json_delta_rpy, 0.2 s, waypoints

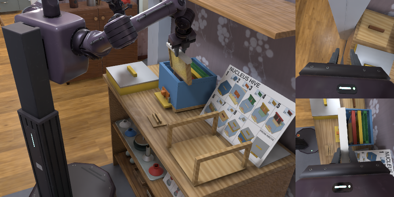R 356 -478 358, 37 26 -89, 81 -55 18, 23. L 688 91 236, 38 -14 -92, -34 -94 0, 34. Base. Camera -763 -1086 900, 69 49 -53, 58 -82 1

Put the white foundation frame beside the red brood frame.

{"right": {"position": {"x": 36.3, "y": 39.5, "z": -4.0}, "rotation": {"roll": -0.4, "pitch": -1.7, "yaw": 0.1}, "grip": 0.00}, "left": {"position": {"x": -0.1, "y": 0.1, "z": 0.1}}}
